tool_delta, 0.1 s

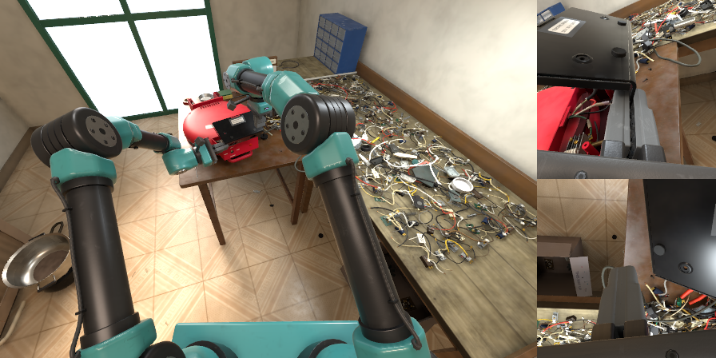R -33 493 717, 0 100 -1, -51 1 86, 0. L -176 578 684, 86 0 51, 42 57 -71, 2. Camera 739, 0 75 66, 100 0 0

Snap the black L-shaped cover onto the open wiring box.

R500500503500500500500 L487508499500500465498
